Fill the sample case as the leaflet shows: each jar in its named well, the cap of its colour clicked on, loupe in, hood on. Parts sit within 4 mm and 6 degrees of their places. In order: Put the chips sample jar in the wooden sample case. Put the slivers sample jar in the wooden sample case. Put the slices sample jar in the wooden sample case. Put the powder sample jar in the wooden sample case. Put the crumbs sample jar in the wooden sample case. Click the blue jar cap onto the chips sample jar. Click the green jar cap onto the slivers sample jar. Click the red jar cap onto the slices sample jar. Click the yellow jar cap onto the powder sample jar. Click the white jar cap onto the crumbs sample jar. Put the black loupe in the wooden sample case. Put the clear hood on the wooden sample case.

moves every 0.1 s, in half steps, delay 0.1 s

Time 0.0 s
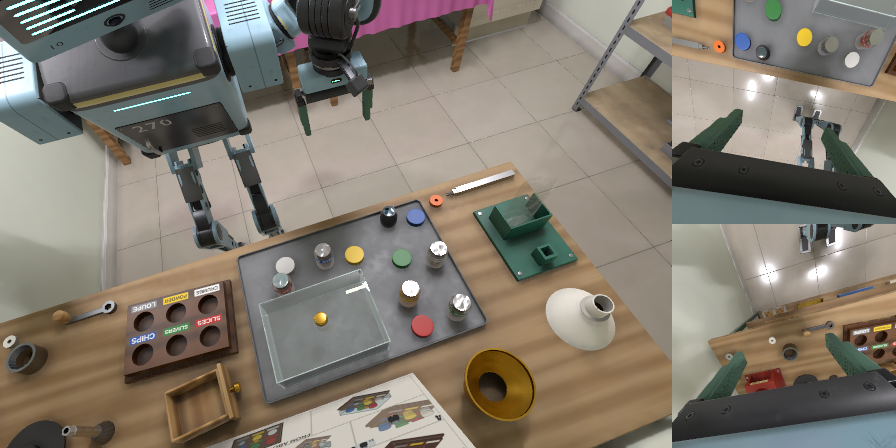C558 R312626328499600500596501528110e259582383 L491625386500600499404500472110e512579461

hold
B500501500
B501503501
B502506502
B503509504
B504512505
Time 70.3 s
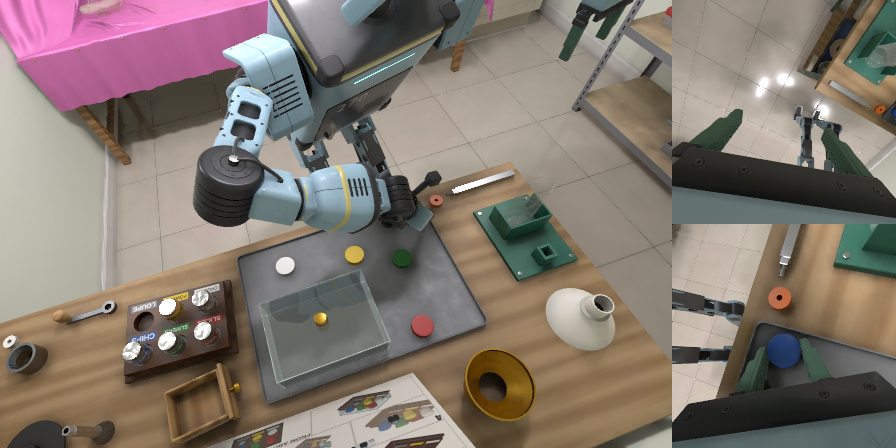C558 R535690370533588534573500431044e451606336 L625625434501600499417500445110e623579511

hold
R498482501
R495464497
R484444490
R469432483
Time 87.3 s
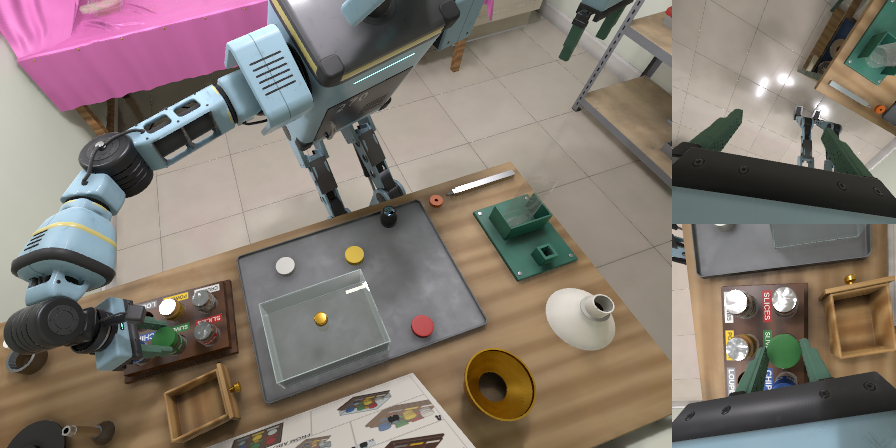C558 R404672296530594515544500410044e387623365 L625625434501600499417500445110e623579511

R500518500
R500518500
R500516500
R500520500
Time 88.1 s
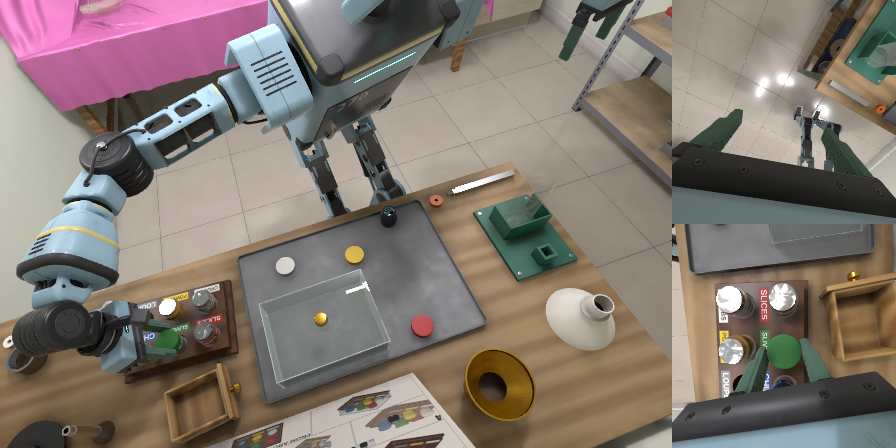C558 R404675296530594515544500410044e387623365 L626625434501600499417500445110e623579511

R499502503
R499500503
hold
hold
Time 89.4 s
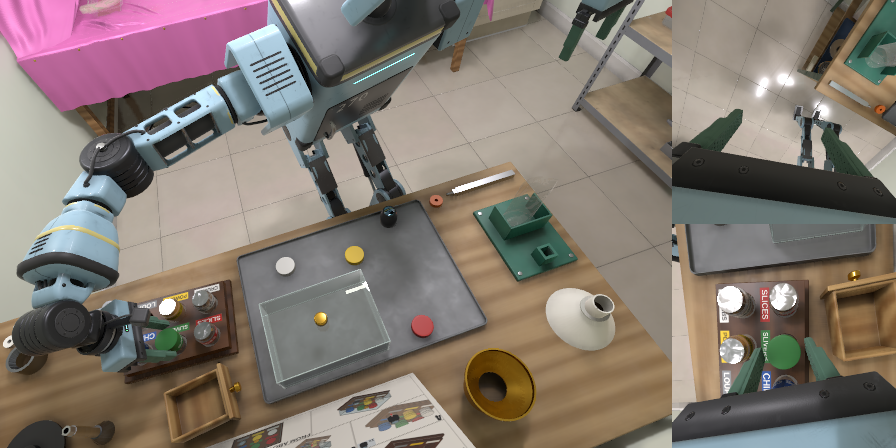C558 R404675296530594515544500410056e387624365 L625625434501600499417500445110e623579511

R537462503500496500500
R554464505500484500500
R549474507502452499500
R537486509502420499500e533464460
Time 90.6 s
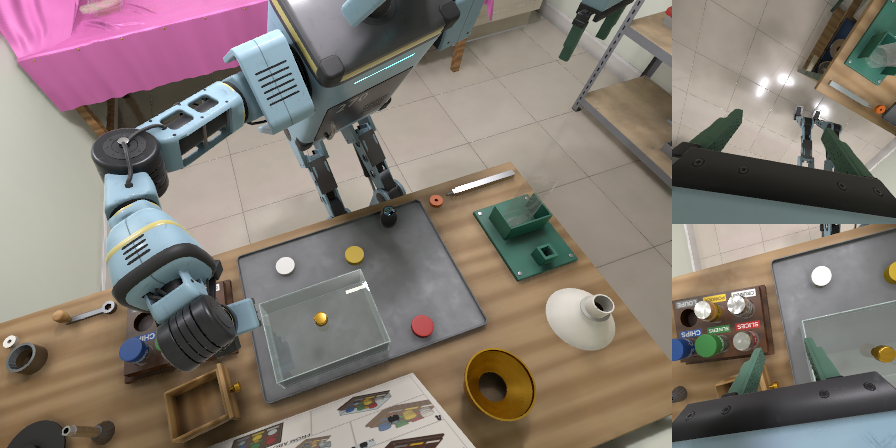C558 R443660301484593535591500541056e409606348 L626625434501600500417500445110e623579511

R589492502503400501500
R589496500503402501500
R590500500501402502500
R594502499501402502500
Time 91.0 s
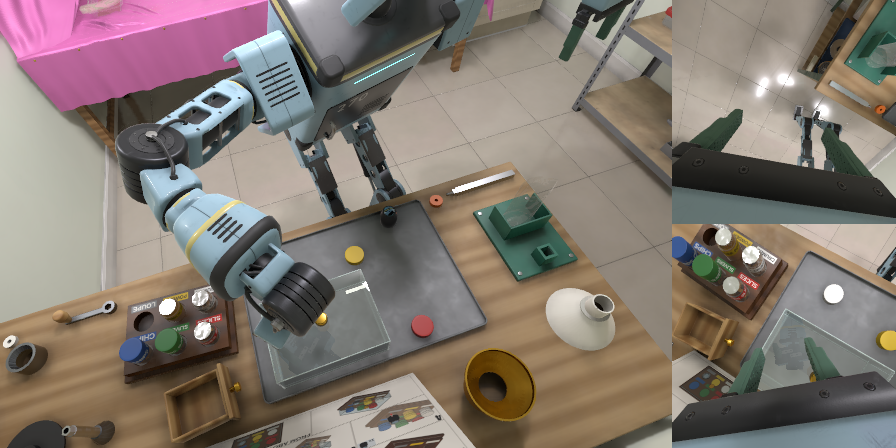C558 R463658301463591516540500592056e424600343 L626625434501600500417500445110e623579511

R596504498501400502500
R598508497499400503500
R598512497498402501500e541500491
R600516497498402501500e535508491
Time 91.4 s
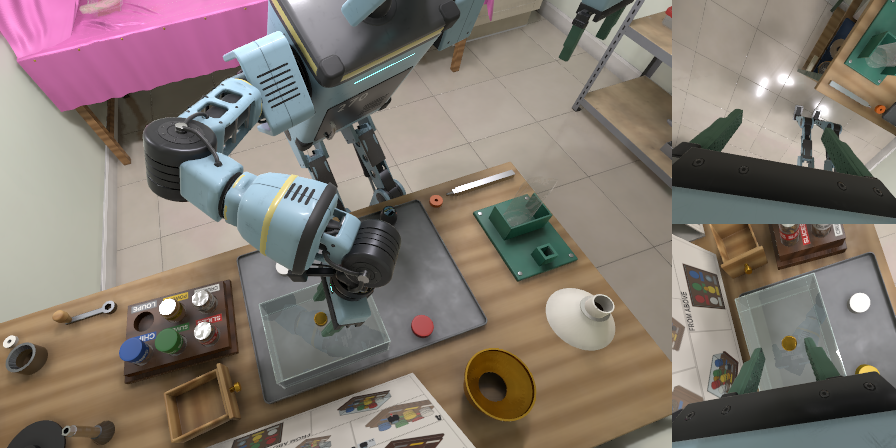C558 R484659301459590486467500594056e436595341 L626625434501600500417500445110e623579511

R598518497498402501500
R594518499498402501500
R582516500496400499500
R567514499496400499500
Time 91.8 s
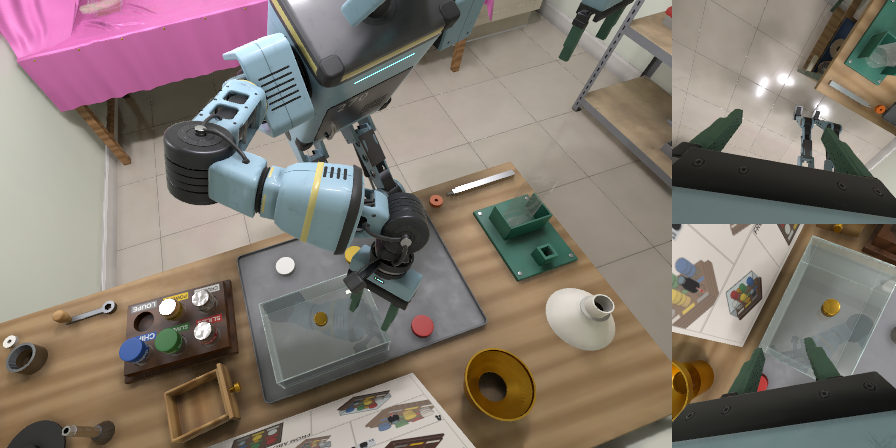C558 R505663301478589461412499547056e444596339 L626625434501600500417500445110e623579511

R555514501497404497500e468514500
R549514501497414497500e468522498
R547518501497438499500
R547522503499464498500
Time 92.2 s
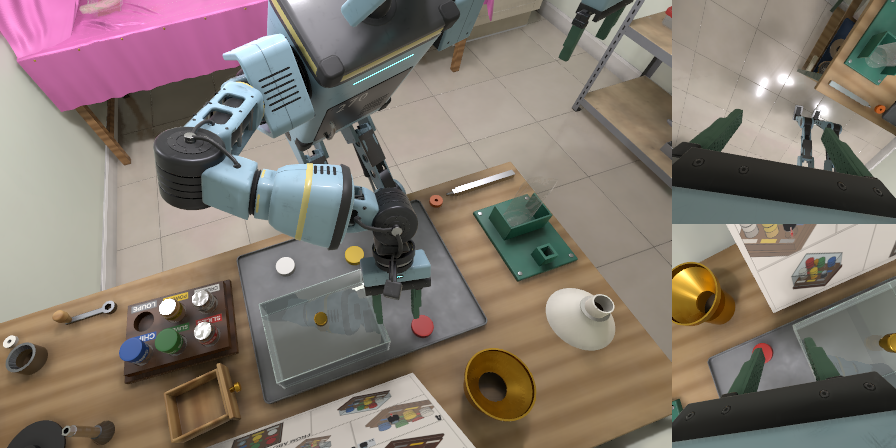C558 R517667301508589454402500482056e439598339 L625625434501600499417500445110e623579511

R547530503499484498500
R546538504
R539546502
R530550503
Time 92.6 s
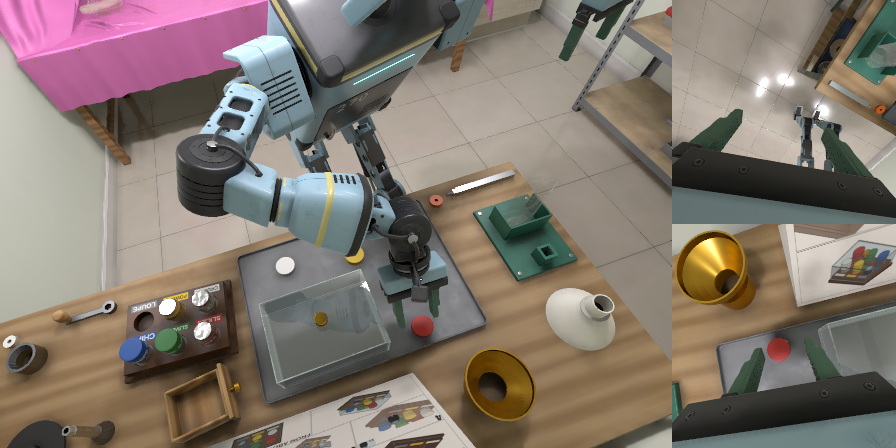C558 R527673302513588455404500471056e446601337 L626625434501600499417500445110e623579511

R518546503
R508536499e511522494
R503524501
R500512500
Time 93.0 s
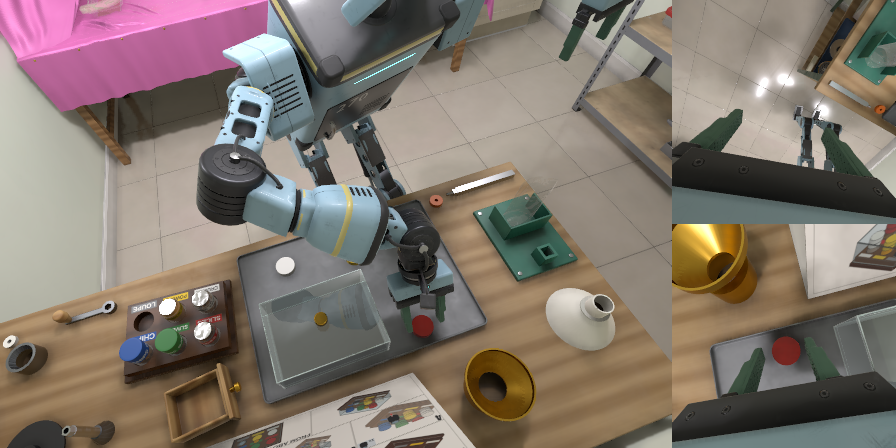C558 R531682302513588455404500472056e452606336 L625625434501600499417500445110e623579511

R500504500
hold
hold
R500514500
R501526502
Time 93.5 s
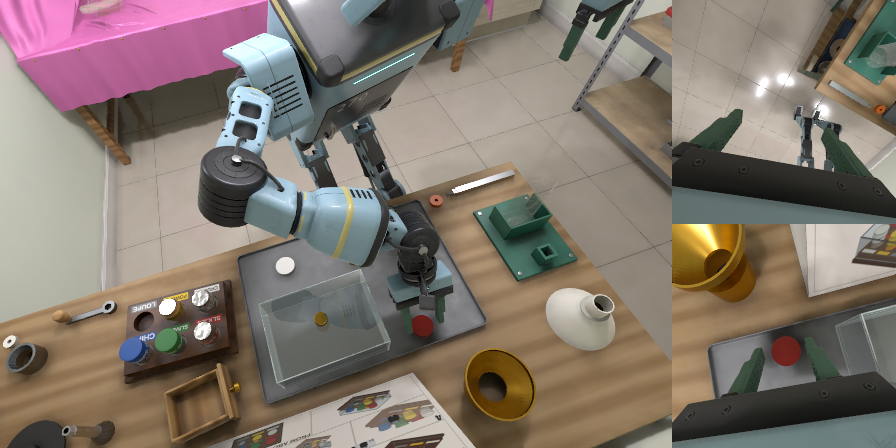C558 R531683302513588455404500472056e452607336 L625625434501600499417500445110e623579511

R499528503
R498522501500502500500
R500512500
hold
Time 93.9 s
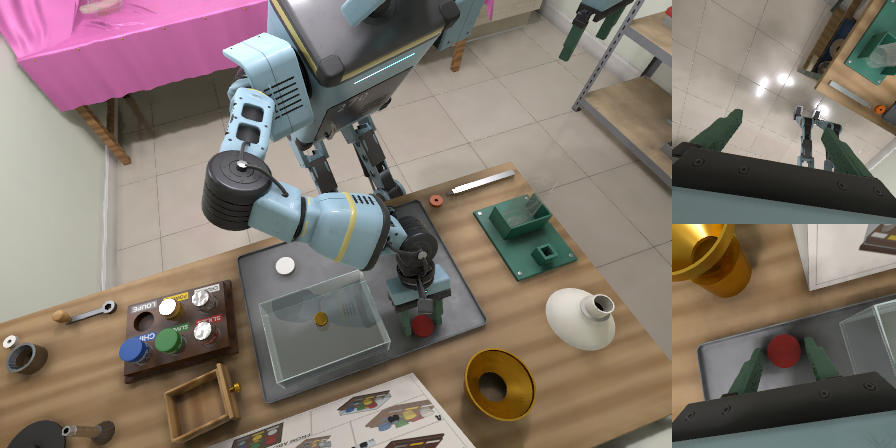C558 R530689302513588455404500472056e454609335 L625625434501600499417500445110e623579511

hold
R500500500500500500475
hold
hold
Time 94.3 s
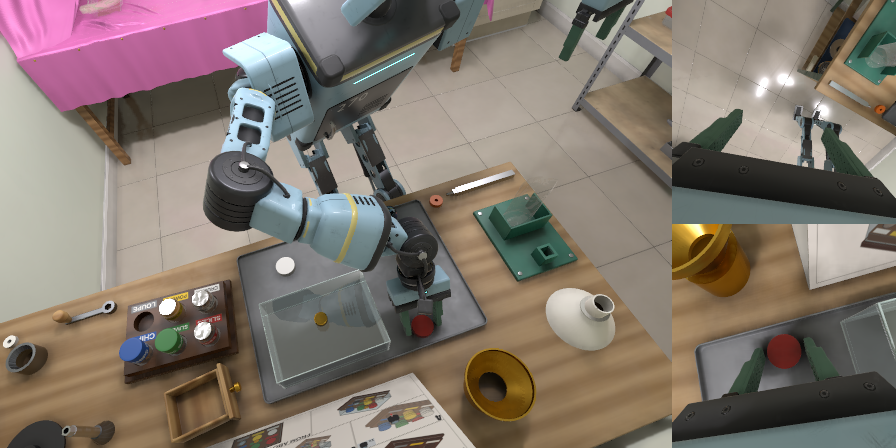C558 R530689302513588455404500473048e454609335 L625625434501600499417500445110e623579511

hold
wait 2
R500484500
R496464499
R487440500
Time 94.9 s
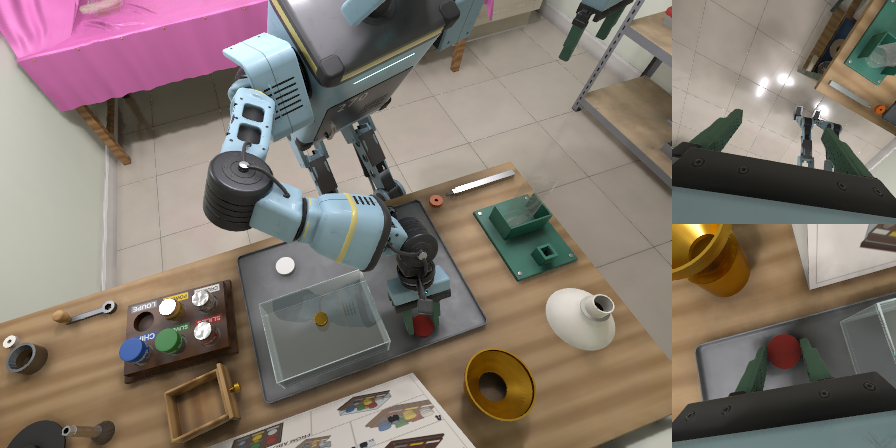C558 R530688302513588455404500473044e454608335 L625625434501600499417500445110e623579511

R477426499e463470508
R461422498
R444430497
R432442497
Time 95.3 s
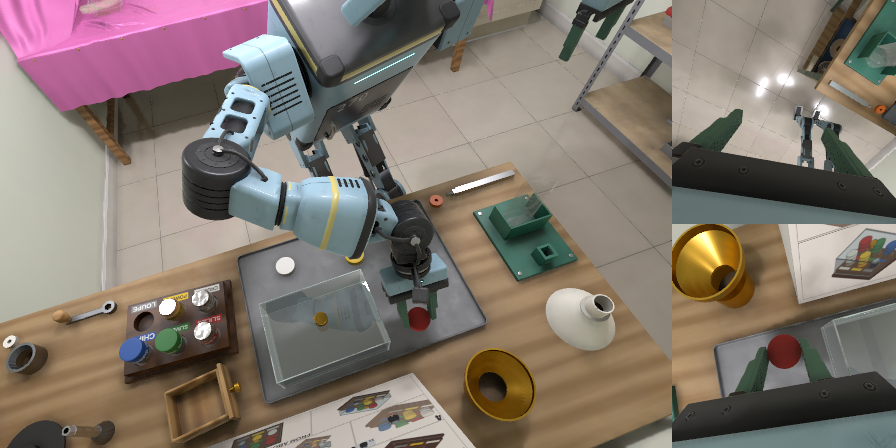C558 R525674302513588455404500473044e446602337 L626625434501600499417500445110e623579511

R423454498
R415466498
R406474497e406514527
R398482498e399528533
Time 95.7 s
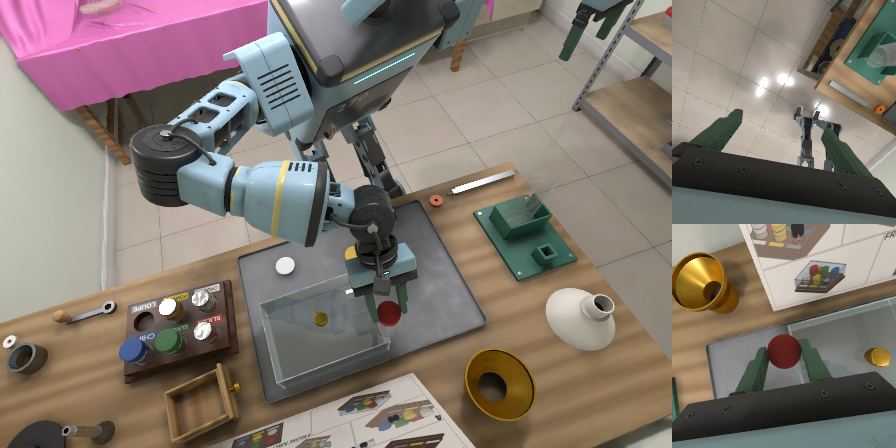C558 R509663302513588455404500473044e428599341 L626625434501600499417500445110e623579511

R392486498
R389494496
R389498496
R387502497
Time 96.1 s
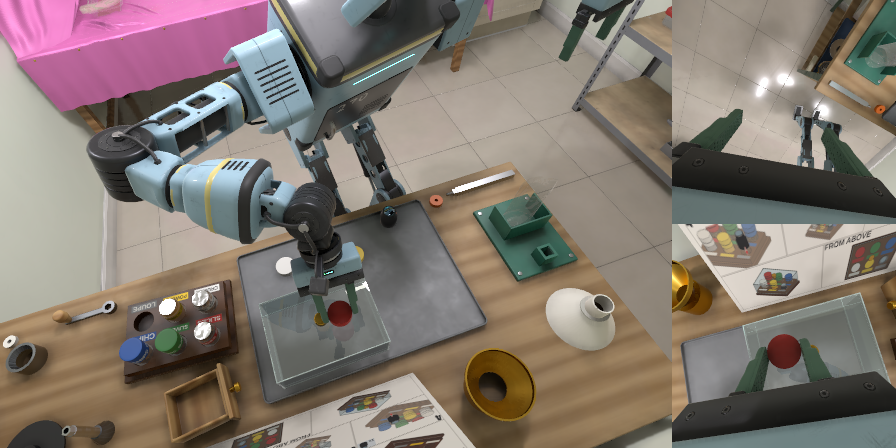C558 R486660301513588455404500473044e406606350 L625625434501600499417500445110e623579511

R387502497498500501500
R387502497
R387500497
R389500496
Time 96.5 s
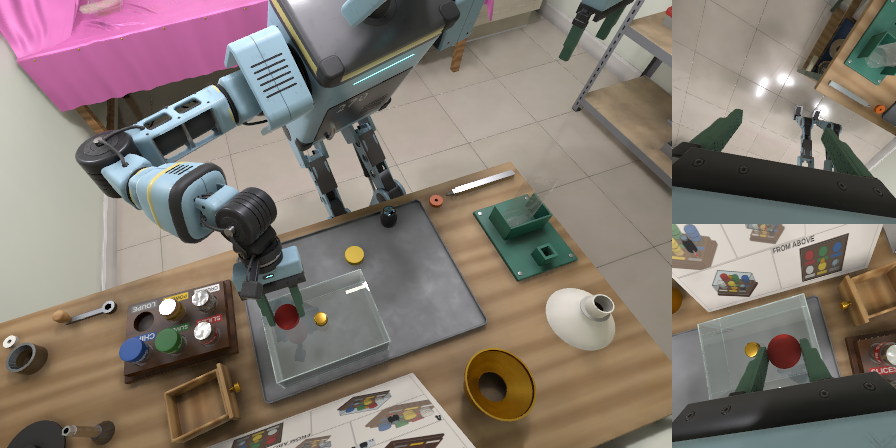C558 R462661301514588455404501472044e388621364 L625625434500600499417500445110e623579511

R389502496e464562562
R398502496e474550555
R408502496
R427504496
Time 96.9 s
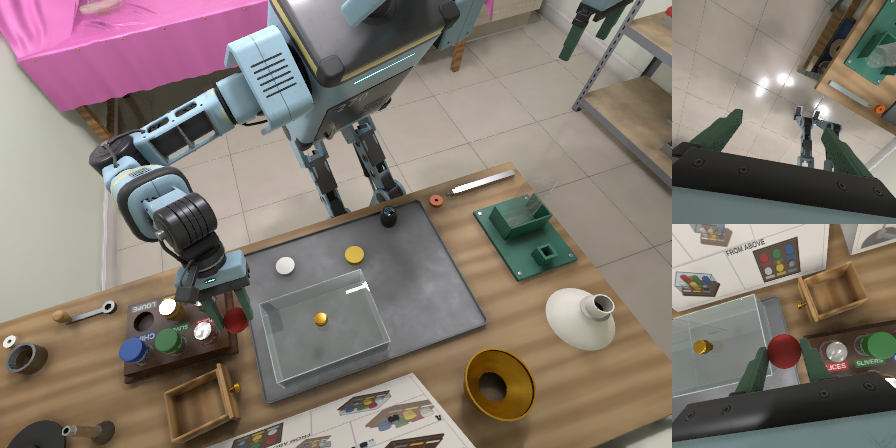C558 R439661300514589456404501472044e380635377 L625625434501600499417500445110e623579511

R441512498
R449518498499500503500
R455524498
R468530498
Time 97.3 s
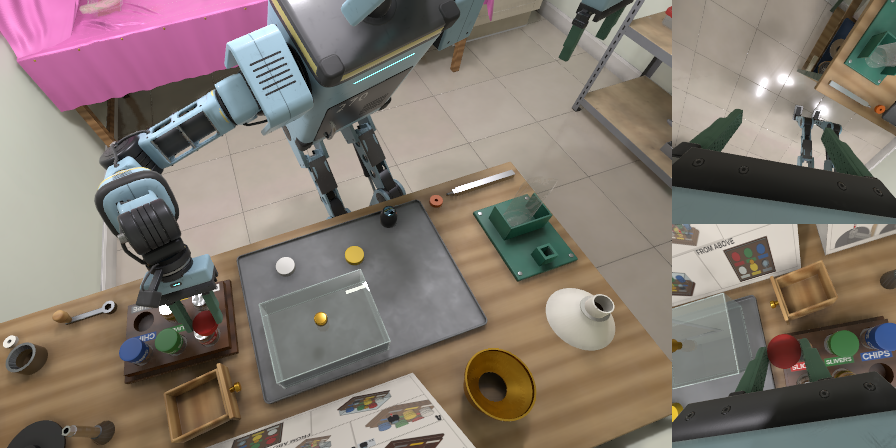C558 R425663300513588455404500472044e378642384 L625625434501600499417500445110e623579511

R481530500
R492524501
R498514501
hold
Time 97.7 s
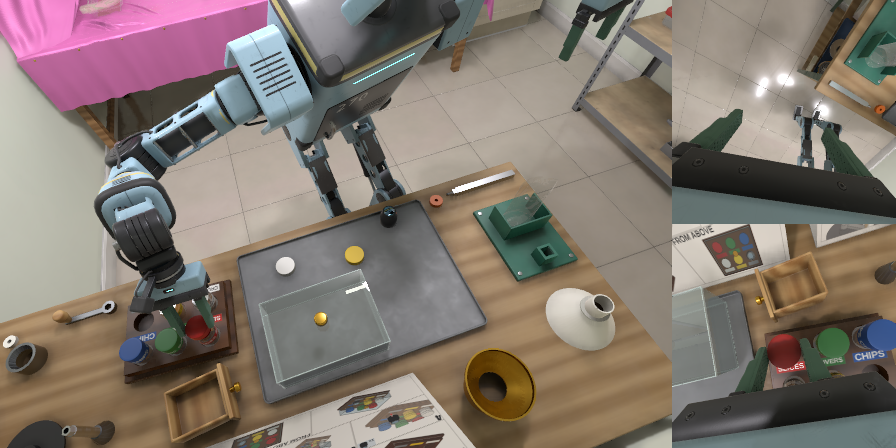C558 R420669299513588455404500472044e377645388 L625625434501600499417500445110e623579511

hold
R500500500
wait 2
R500506500
R500512500
R500516500
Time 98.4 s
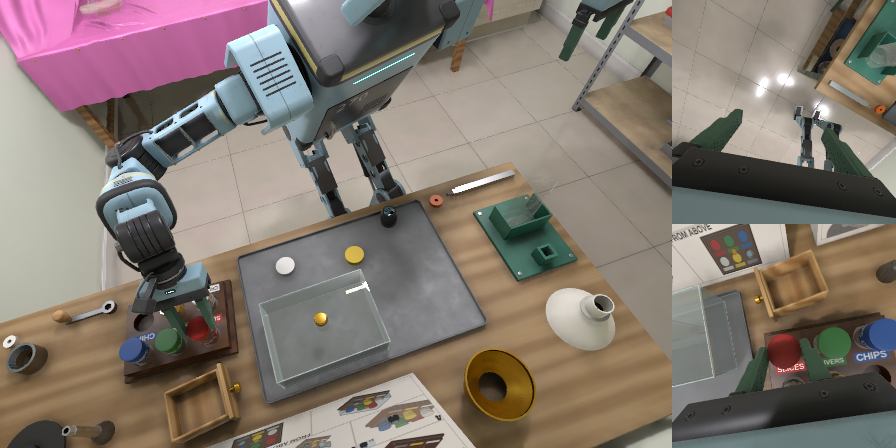C558 R420670299513588455404500472044e377646388 L625625434501600499417500445110e623579511

R500516500
R500516500
R500516500
R500516500
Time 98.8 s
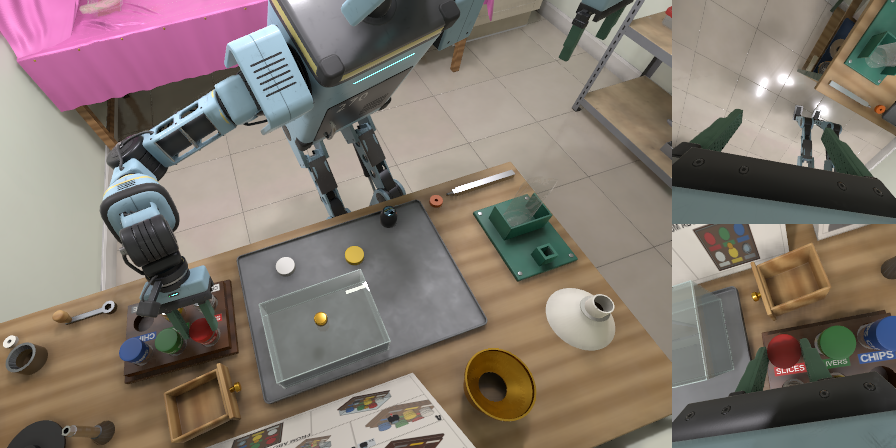C558 R420674299513588455404500472044e377647389 L625625434501600499417500445110e623579511

R500516500
R500520500
R500524500
R498524501
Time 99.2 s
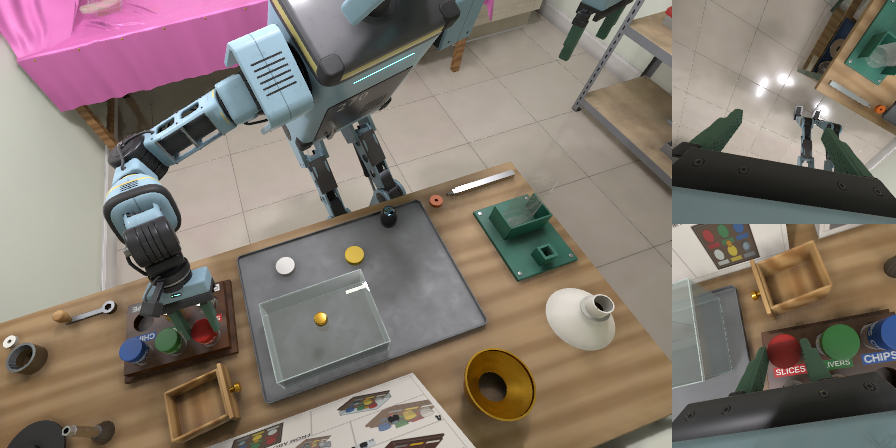C558 R420675299513588454404500472044e377647390 L626625434501600499417500445110e623579511

R498522501
R498512501
R498502501
R500500500
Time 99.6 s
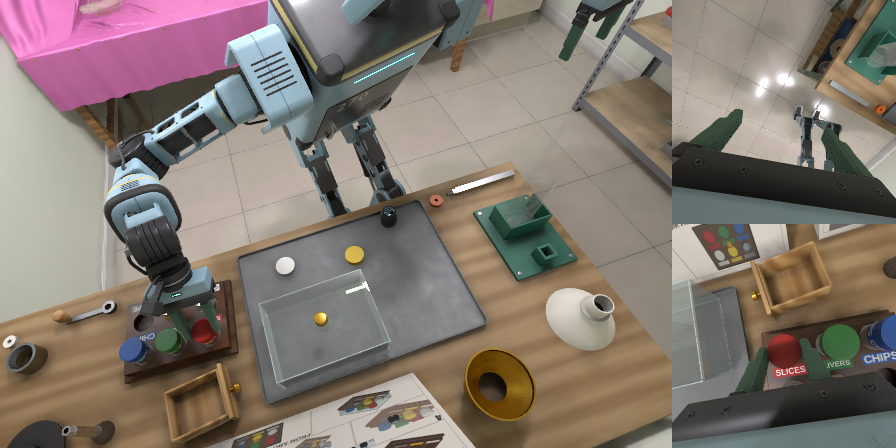C558 R420675299513588454404500472044e377647390 L626625434501600499417500445110e623579511

R500500500
hold
hold
R500500500500500500512
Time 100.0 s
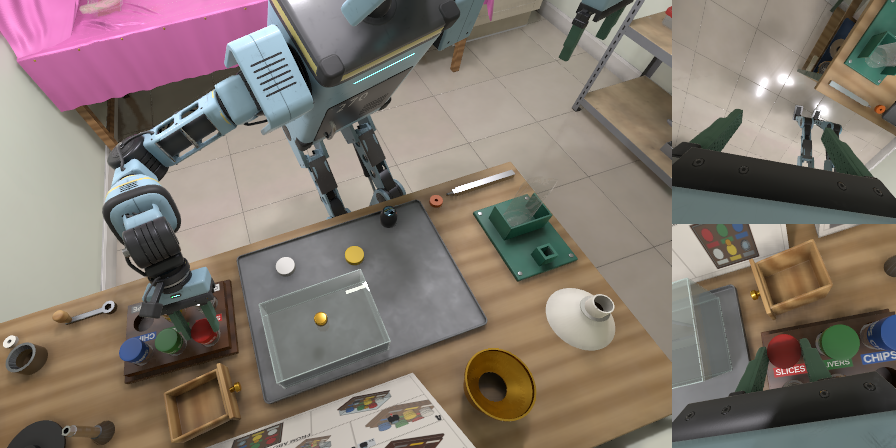C558 R420675299513588455404500472044e377647389 L626625434501600499417500445110e623579511

hold
hold
hold
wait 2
R503484501
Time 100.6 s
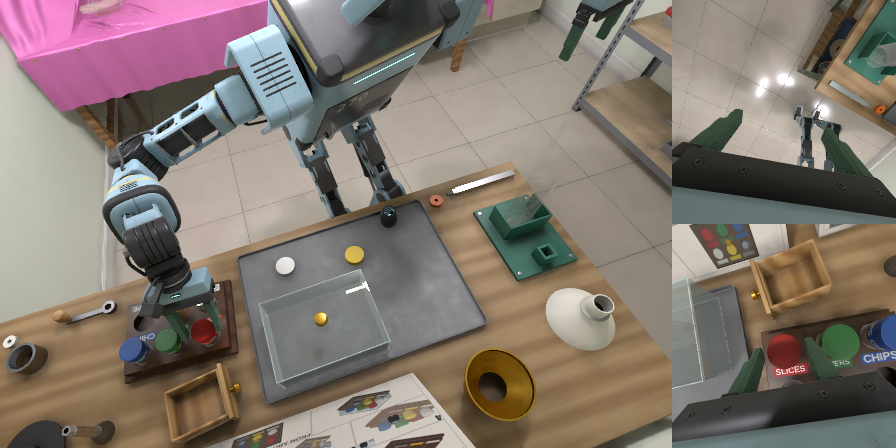C558 R420675299513588455404500472056e377647389 L625625434501600499417500445110e623579511

R508468506
R528458516
R546456525
R557468532502506499500
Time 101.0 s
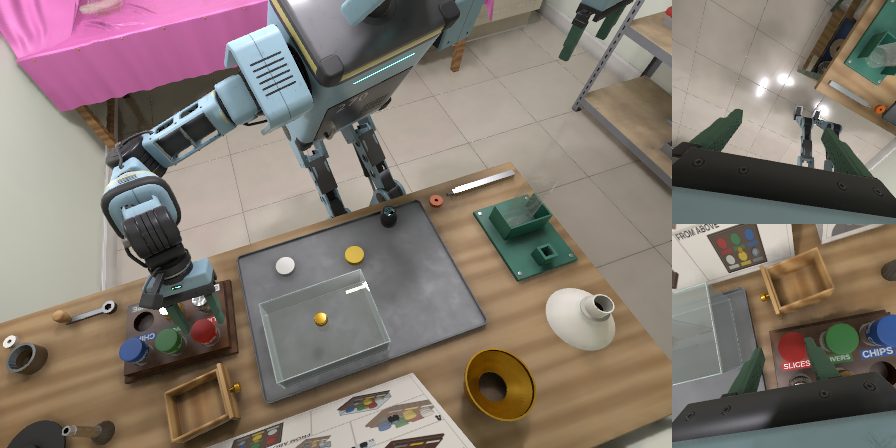C558 R424668302513588455404500472056e377646388 L625625434501600499417500445110e623579511

R559484533504514499500
R557496534506522500500
R559502538506528500500
R573506543506528500500
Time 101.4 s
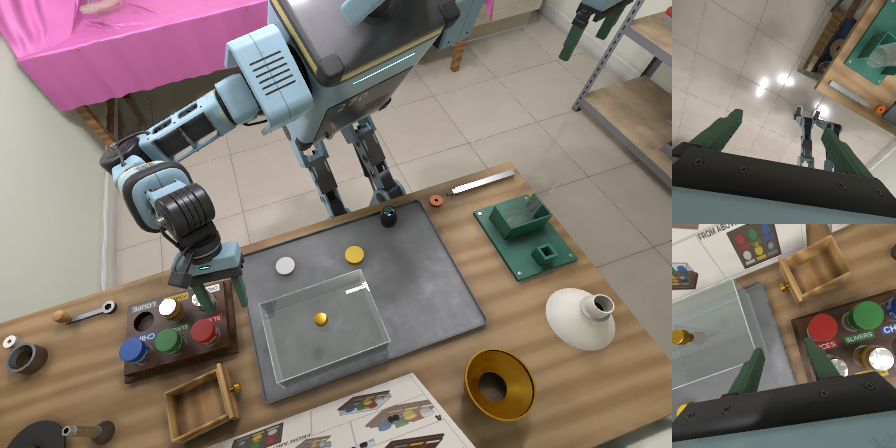C558 R437665309507589456401500484056e378642383 L625625434501600500417500445110e623579511

R586508550506526500500
R592508556506524500500
R592508556508524499500
R592506556508524498500
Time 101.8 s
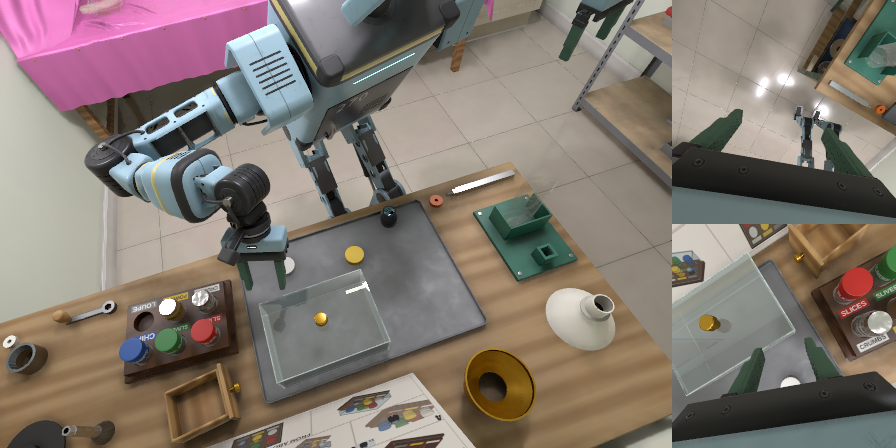C558 R455666320498591458400500503056e383630371 L625625434501600500417500445110e623579511

R592506556508526498500e579408419
R587508554508528498500
R579510548508528498500
R564506540506530498500
